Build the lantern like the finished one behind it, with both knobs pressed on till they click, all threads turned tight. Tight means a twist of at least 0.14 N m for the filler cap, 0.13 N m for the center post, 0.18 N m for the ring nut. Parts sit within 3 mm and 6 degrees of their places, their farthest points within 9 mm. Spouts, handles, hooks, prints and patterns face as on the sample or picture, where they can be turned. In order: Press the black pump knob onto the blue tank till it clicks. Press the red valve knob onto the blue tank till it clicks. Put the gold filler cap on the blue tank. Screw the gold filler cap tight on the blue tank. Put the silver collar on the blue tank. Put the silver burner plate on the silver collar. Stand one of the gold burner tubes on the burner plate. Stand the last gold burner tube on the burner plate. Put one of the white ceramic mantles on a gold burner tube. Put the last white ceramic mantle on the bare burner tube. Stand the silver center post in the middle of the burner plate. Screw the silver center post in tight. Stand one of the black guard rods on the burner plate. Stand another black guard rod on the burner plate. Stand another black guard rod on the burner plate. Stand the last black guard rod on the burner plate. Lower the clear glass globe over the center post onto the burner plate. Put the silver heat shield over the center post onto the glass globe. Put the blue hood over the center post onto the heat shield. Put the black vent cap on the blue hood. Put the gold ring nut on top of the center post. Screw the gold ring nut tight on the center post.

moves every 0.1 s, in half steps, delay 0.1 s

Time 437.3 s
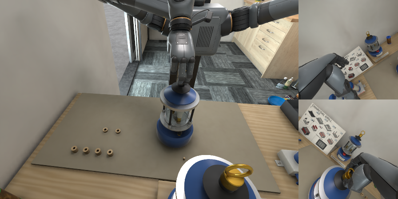C541 R526566350501600501485501401016t515532623i525565624m506564623r486542557e455512432 L602515346500600500508500600096t517513622i529394623m506393625r482393621e663518412

R505500493498598502500e574470446
R503500493500598502500
R503500493500598502500
R503500493498580502500e569486460
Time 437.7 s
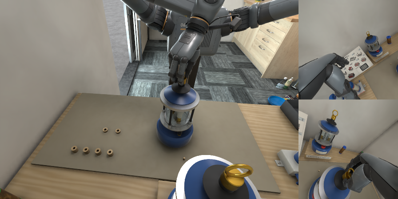C541 R526566350501600501423501436016t516532623i525565624m506564623r486542557e469506421 L602515346500600500508500600096t517513622i529394623m506393625r482393621e663518412

R503500493498540502500
hold
R500500498500502500500
hold
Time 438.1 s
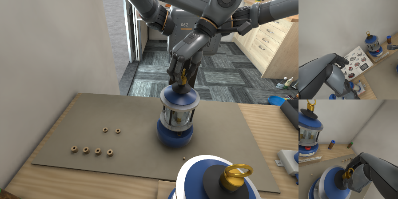C541 R526566350500600500409500458016t516532623i525565624m506564623r487542557e478505416 L602515346500600500508500600096t517513622i529394623m506393625r482393621e663518412

hold
hold
R501500494
Rt504513496i499493498
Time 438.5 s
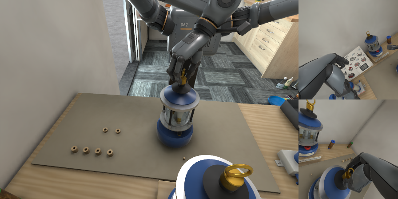C541 R526566350500600500409500459016t516532623i525565624m506564623r487542557e478505416 L602515346500600500508500600096t517513622i529394623m506393625r482393621e663518412

Rt502505499i500497500m500498500
Rt500499500i500501500m500501500
Rt500499500i500501500
Rt500499500i500502500m500502500
Rt500499500i500503500m500502500
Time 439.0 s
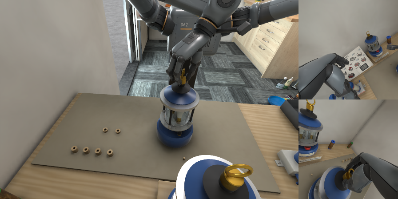C541 R526566349500600500409500459020t516530623i525566624m506566624r487542557e478505416 L602515345500600500508500600096t517513622i529394623m506393625r482393621e663518412

Rt500498500m500503500
Ri500501500
hold
Rt501497500m500499500r500499504
Rt501497500m500500501r500498506
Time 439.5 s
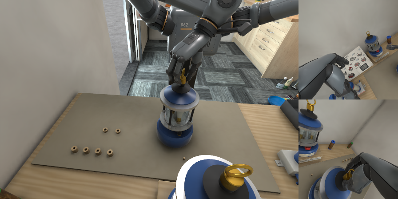C541 R526566349500600500409500459025t515528623i526569625m506569624r487542557e478505416 L602515345500600500508500600096t517513622i529394623m506393625r482393621e663518412

Ri500501500r500498507
Rr500499505
Rm500501500r500500504
Rt500499500
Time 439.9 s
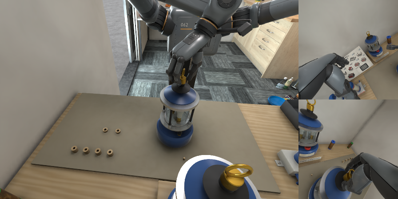C541 R526566349500600500409500459028t516525623i526569625m506569625r487540564e478505416 L602515345500600500508500600096t517513622i529394623m506393625r482393621e663518412

R500500500500496500500
R498500500500464500500r500500501
R498500502500426500500
R497500505500408500500e425516548
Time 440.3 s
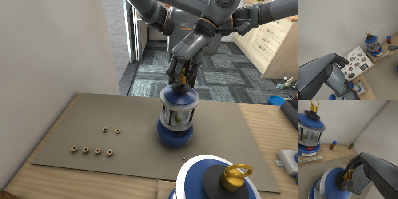C541 R527566349500600500414500449029t516524623i526570625m506569624r487540566e476505417 L603515345500600500508500600096t517513622i529394623m506393625r482393621e663518412

R497500505500404500500 L497498503
R499500504500404500500
R502500502500404498500e436528551
R502500502502404498500
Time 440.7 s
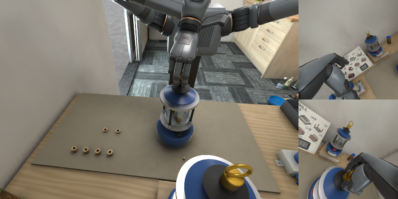C541 R526566350499600500467500405029t516524623i526570625m506570624r487540567e460510427 L602515346500600500508500600096t517513622i529394623m506393625r482393621e663518412

R500500502502402500500
R498498502500406498500
R496498501500408498500
R498498498500410498500e495514497
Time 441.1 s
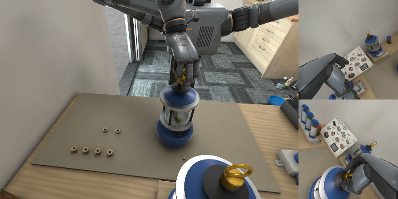C541 R526566350499600500538501407029t516524623i526570625m506570624r487540567e451516435 L602515345500600500508500600096t517513622i529394623m506393625r482393621e663518412

R500498498502408498500
R500498498502406500500
R500500500500406500500
R500500500500402500500e531526438
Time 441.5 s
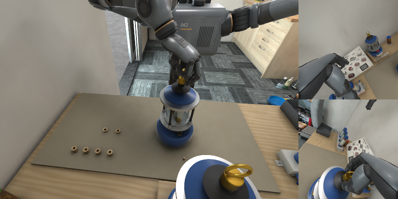C541 R525566350499600500588501452029t516524623i526570625m506570624r487540567e451520431 L602515345500600500508500600096t517513622i529394623m506393625r482393621e663518412

R498500500502402500500i500499500m500499500
R500498500502402502500t501501500e555522428
R500500498502406502500t501507499i500497499m500497499r500500499
R502500500500432502500t500502500i500498500m500498500r500501500
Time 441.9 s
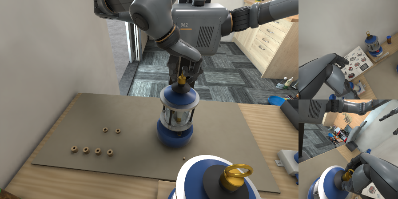C541 R525566350500600500598500522029t516524623i526569625m506569624r487540567e459525417 L602515345500600500508500600096t517513622i529394623m506393625r482393621e663518412

R500502500500470502500t500505499i500498499m500497499r500500499
Rt501510497i500495499m500495498r500500497
Rt502517495i499492498m500492497r500500497
R500498502t501512497i500494499m500495499r500500497
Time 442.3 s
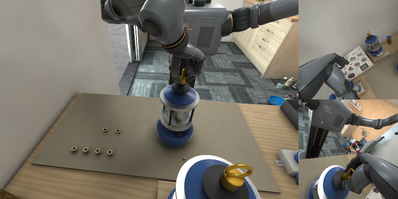C541 R525566350500600500586500551020t517529622i525566624m506565623r487540565e466528411 L603515345500600500508500600096t517513622i529394623m506393625r482393621e663518412

Rt502514496i499493498m500495499r500500497
Rt502515496i499492498m500495499
R501498504500502500500m500495498r500500497
R501498504500528500500i499492498m500495498r500500497e480488521
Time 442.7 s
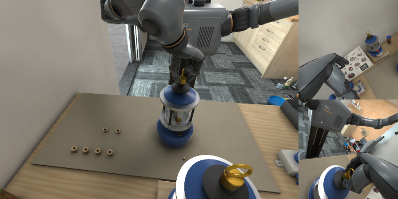C541 R525566350500600500586500551016t516531622i525564624m506562623r487541562e466528411 L602515345500600500508500600096t517513622i529394623m506393625r482393621e663518412

R501500504500568500500t503516495m500494498
R501500504500592500500r500501497
R501500504500596498500e446474572
R503500503500596498500
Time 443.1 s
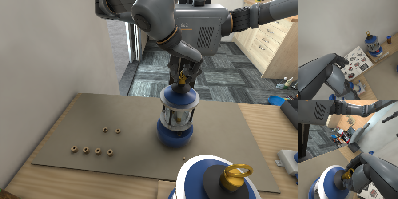C541 R525566350499600500599501511016t516531622i525564624m506562623r487541558e458525419 L602515345500600500508500600096t517513622i529394623m506393625r482393621e663518412

R505500503500596500500r500501499
R505500503498596500500
R505500503498594498500
R504500501498592498500e498474529
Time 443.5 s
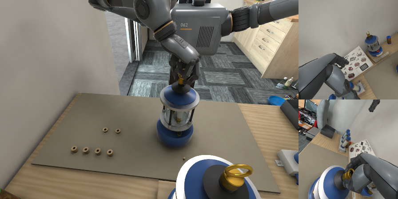C541 R525566350499600501582501443016t516531622i525564624m506562623r487542557e451519433 L602515345500600500508500600096t517513622i529394623m506393625r482393621e663518412

R504502501500590500500
R506502501500592500500
R506502499498596500500
R506500499498596502500e543470462
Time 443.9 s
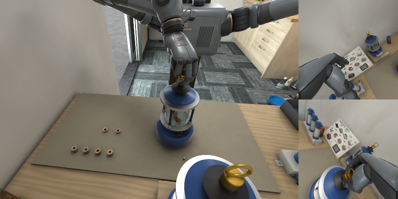C541 R525566350500600501527501404016t515531622i525564624m506562623r486542556e452514436 L602515345500600500508500600096t517513622i529394623m506393625r482393621e663518412

R503500497498598502500t505516495i499492498r500501500
R503500497500598502500e567466450
R503500495500596502500
R503500495498596502500e580474447
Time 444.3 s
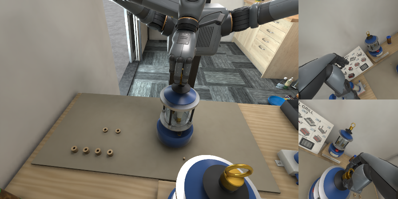C541 R526566350501600501457501410016t516531622i525564624m506562623r486543556e462508427 L602515345500600500508500600096t517513622i529394623m506393625r482393621e663518412

R501500496498598502500
R501500496500576502500
R503500495500538502500
hold
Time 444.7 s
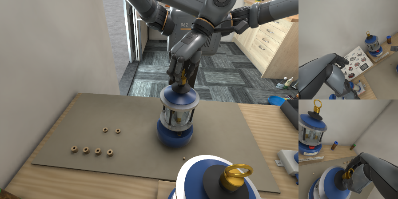C541 R526566350500600500411500455016t516531622i525564624m506562623r486543556e477504417 L603515346500600500508500600096t517513622i529394623m506393625r482393621e663518412

hold
hold
hold
hold
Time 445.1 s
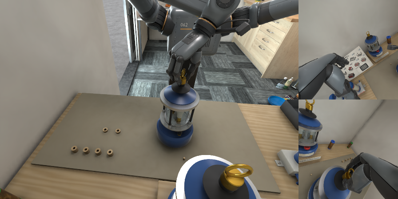C541 R526566350500600500409500459016t517531622i525564624m506562623r486543556e478504416 L602515346500600500508500600096t517513622i529394623m506393625r482393621e663518412

Rt503514496m500495498
Rt502506498i500496499m500498499
Rt500499500i500501500m500501500
R501500496
Rt500499500i500502500m500502500
Rt500498500i500502500m500502500
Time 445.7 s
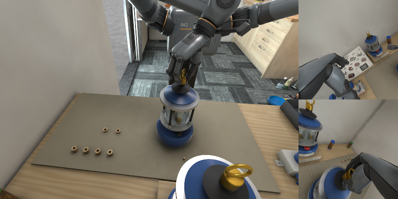C541 R526566350500600500409500459020t516529623i525566624m506564623r486543556e478504416 L602515345500600500508500600096t517513622i529394623m506393625r482393621e663518412

Ri500503500m500502500
Rt501498500i500501500m500502500
Rt501499500
hold
Rt500499500i500501500m500502500r500498504
Rt500498501m500502501r500499505
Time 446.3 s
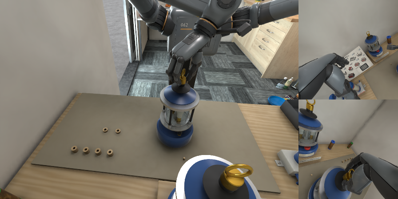C541 R526566349500600500409500459024t517527623i525568624m506567623r486543556e478504416 L602515345500600500508500600096t517513622i529394623m506393625r482393621e663518412

Rm500502501r500499505
Rr500498507
R500498500500476500500e485496514
R500498500500444500500r500499504
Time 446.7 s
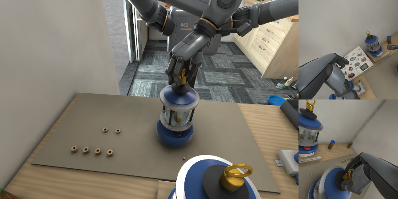C541 R526566349500600500409500459028t517525623i526569624m506569624r487541563e478504416 L602515345500600500508500600096t517513622i529394623m506393625r482393621e663518412

R498498502500424500500
R499500504500420500500
R499500504500420500500e438518543
R500502502502420500500t500501500m500499500
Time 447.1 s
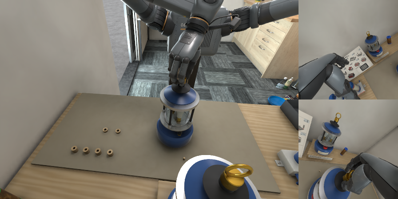C541 R526566349499600500440500420028t517525624i526569624m506569624r487540567e467507423 L602515345500600500508500600096t517513622i529394623m506393625r482393621e663518412

R502500502502422500500t500503500
R500500502500422498500t501513497i500496499m500494498r500500498
R498500500500444498500t500501500i500498500m500499500r500500501e468516530
R498500500500476498500t501509498i500496500m500496499r500500499
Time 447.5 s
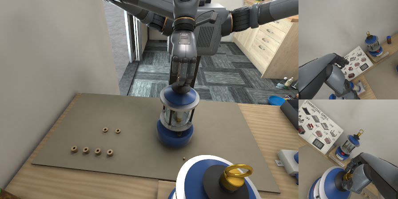C541 R527566350499600500495500400023t517528623i525568624m506567624r487540566e455512432 L603515345500600500508500600096t517513622i529394623m506393625r482393621e663518412

Rt499496501i500501501m500501501r500500501
hold
Ri500497501
Rt500499500
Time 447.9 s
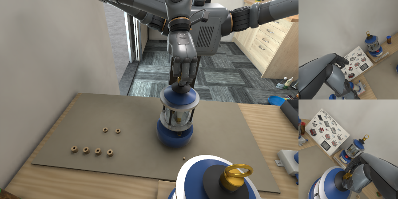C541 R526566350500600500506500400022t517528624i525566624m506566624r487540566e454512433 L602515345500600500508500600096t517513622i529394623m506393625r482393621e663518412

R498500500i499494500
Ri499493499
Ri499493499
Rt500503499i500497499m500499499
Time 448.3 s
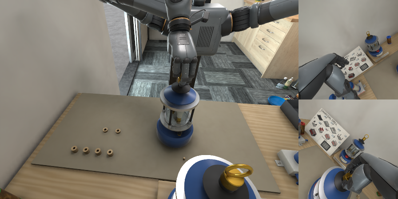C541 R526566350500600500506500400021t517527624i525561625m506567624r487540567e454512433 L602515345500600500508500600096t517513622i529394623m506393625r482393621e663518412

Rt502518495i499491497m500492497r500500498
Rt502524492i499489495m500489496r500500497
Rt502518495i499491497m500493498
Rt502520494i499488496m500492498r500500497
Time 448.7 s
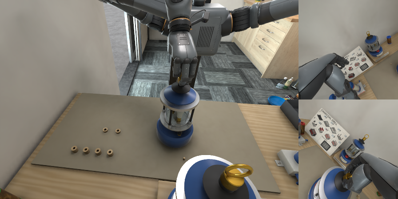C541 R526566350500600500506500400015t517530623i525559625m506563623r487540565e454512433 L602515345500600500508500600096t517513622i529394623m506393625r482393621e663518412

Rt503524492i499486495m500490497r500500497
Rt503527490i499484494m500489495
R498502500m500489495r500500497
R498506500t503528489i499483493m500487494
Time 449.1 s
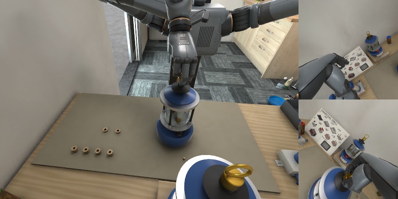C541 R526566350500600500506500400014t517531623i525559625m506563624r487540561e454512433 L603515345500600500508500600096t517513622i529394623m506393625r482393621e663518412

R498508500500492500500t504529488r500501497
R498506500500480502500t504533486i498481492m500485494
R498506500502490502500t505536483i498479491m500483493r500501498
R498506498502510500500t505538481i498478490m500482491r500501498
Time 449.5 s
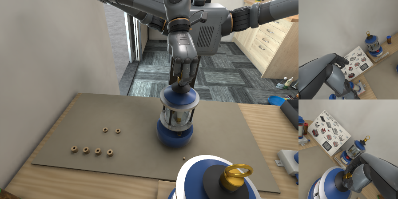C541 R526566350500600499512499401014t517531623i525559625m506563623r487541558e453513434 L603515346500600500508500600096t517513622i529394623m506393625r482393621e663518412

R498506498500516500500m500482491
Rr500501499
Rt506538481
hold
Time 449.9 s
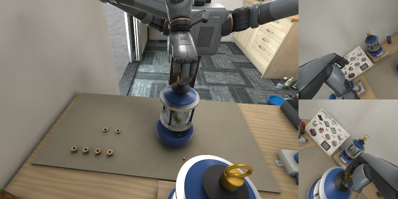C541 R527566350500600499506499400013t516531623i525558624m506563624r487542556e454513433 L603515346500600500508500600096t517513622i529394623m506393625r482393621e663518412

Rt506535484i498480491m500483492
Rt502517495i499491497m500492497
R498506500502500500500t500499500i500501500m500500501
Rm500501500
Rt500499500i500501500m500502500
Rt500499499i500502499m500502499
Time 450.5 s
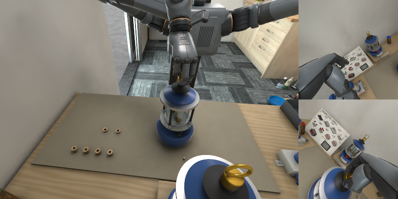C541 R527566350500600500506500400017t516529623i525560625m506564624r486542556e454513433 L603515345500600500508500600096t517513622i529394623m506393625r482393621e663518412

Rt500497500i500503500m500504500
Rt500494500i501510500m500507500r500498505
Rt501495501i501510500m500505501r500499505
Rt501498501i501506500m500502501r500500506
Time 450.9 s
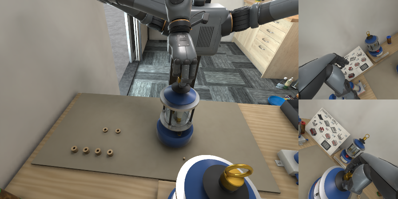C541 R526567350500600500506500400024t516526623i525564625m506569624r487542557e454513433 L602515345500600500508500600096t517513622i529394623m506393625r482393621e663518412

Rt501500500i500501500m500499500r500500506
Rm500498500r500499505
hold
hold
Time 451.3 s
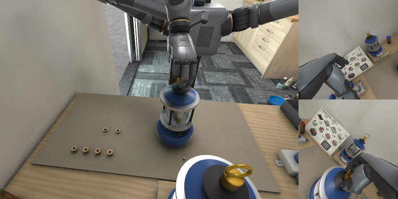C541 R526567350500600500506500400030t517524623i526570625m506570624r487541565e454513433 L602515345500600500508500600096t517513622i529394623m506393625r482393621e663518412

R498496500t500503500i500497500m500497500r500500501
R496492499t500508499i500496499m500496499r500500499
Rt500501500i500498500m500498500r500500501
Rt500503500i500496500m500495500
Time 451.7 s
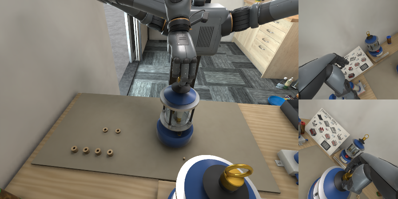C541 R526566350500600500506500400023t517528623i525567624m506567624r487540566e454513433 L602515345500600500508500600096t517513622i529394623m506393625r482393621e663518412

Rt500497501r500500501
Ri500496500m500495500
Rt500498500i500495500m500499500
Rm500501500
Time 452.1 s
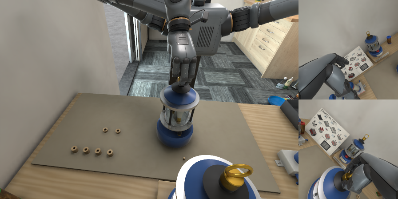C541 R526566350500600500506500400021t517526624i525563625m506563625r487540567e454513433 L602515345500600500508500600096t517513622i529394623m506393625r482393621e663518412

Ri500495500
Rt501512497i500495498m500494498r500500499
Rt503527491i499488495m500486494r500500497
Rt505539483i498481492m500480491
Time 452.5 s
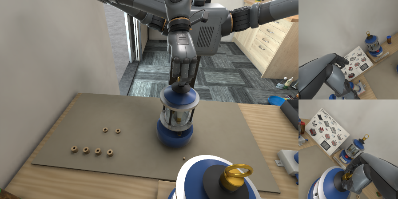C541 R526566350500600500506500400017t517528623i525561625m506562624r487540566e454513433 L603515345500600500508500600096t517513622i529394623m506393625r482393621e663518412

Rt504532487i499484493m500484492r500500497
Rt503526490i499487495m500487494r500500497
Rr500500497
Rr500500497
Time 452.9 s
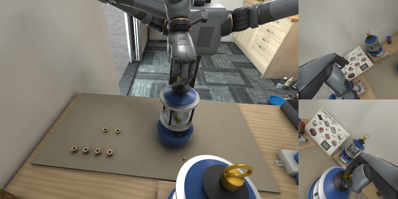C541 R526566350500600500506500400015t517530623i525560624m506562624r487540562e454513433 L602515345500600500508500600096t517513622i529394623m506393625r482393621e663518412

hold
Rr500500497
R500504502
R500506502500498500500
R498506500500490500500t503528489i499486494m500486493r500501498
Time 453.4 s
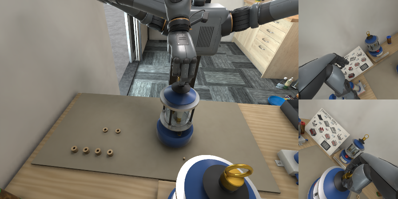C541 R526566350500600500506500400015t517530623i525560624m506562624r487540559e454513433 L602515345500600500508500600096t517513622i529394623m506393625r482393621e663518412

R498506500500482500500t503532486i499484493m500484492
R500506500502496500500t504535484i499482492m500482491r500501499
R500506500502514500500t504537483i498481492m500481491r500502499
R500506500500514500500
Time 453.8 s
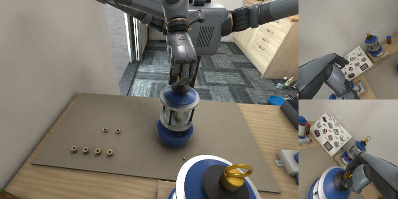C541 R526566350500600500512500401014t517530623i525560624m506562624r487541557e453514434 L602515345500600500508500600096t517513622i529394623m506393625r482393621e663518412

hold
hold
R498506500
R498506500502508500500
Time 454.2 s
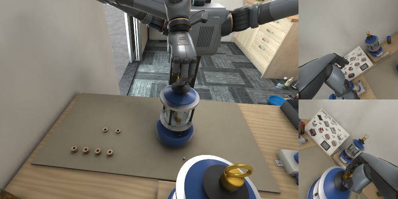C541 R526566350500600499506499400014t516530623i525560624m506562624r486543556e453513433 L602515345500600500508500600096t517513622i529394623m506393625r482393621e663518412

R498506500502542500500e523482483
R500506500502578500500
R500506500500596502500
R500506500500600502500e574470446
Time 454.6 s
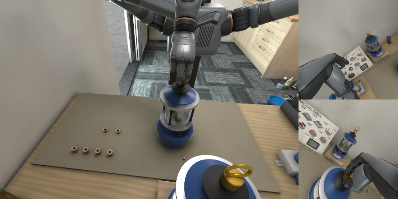C541 R526566350500600500468500405014t515531623i525560624m506562624r486543556e458510429 L602515345500600500508500600096t517513622i529394623m506393625r482393621e663518412

R498506500500598500500
R498504500500594500500t508536482m500480489e578480454
R500504502500570502500
R500504502500542502500
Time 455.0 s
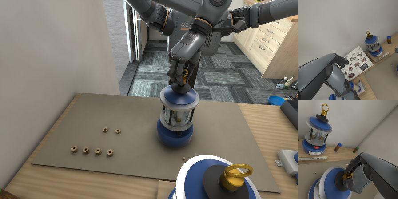C541 R526566349500600500415500447014t515531623i525560624m506562624r486543556e473505419 L603515345500600500508500600096t517513622i529394623m506393625r482393621e663518412

R500504502500520500500
hold
R500504502
hold
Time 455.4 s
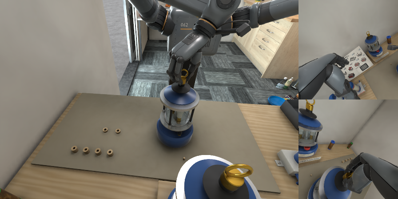C541 R526566349500600500409499459014t516531622i525560624m506562624r486543556e478504416 L602515345500600500508500600096t517513622i529394623m506393625r482393621e663518412

hold
Rt503519494i499490497m500489496
Rt500499500i500499500m500499500
Ri500501500m500501500
Rt500499500i500501500m500501500
Rt500499500i500502500m500502500
Rt500498500i500502500m500502500
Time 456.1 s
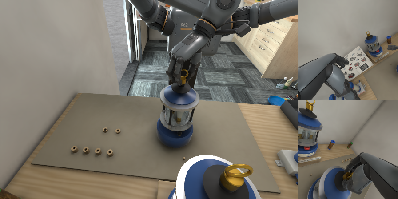C541 R526567349500600500409500459019t516528623i525563625m506564625r486543556e478504416 L602515345500600500508500600096t517513622i529394623m506393625r482393621e663518412

Rt501495500i501506500m500506500r500498504
Ri501507500r500497506
Rt501497501m500503500r500498507
Ri500502500r500499506
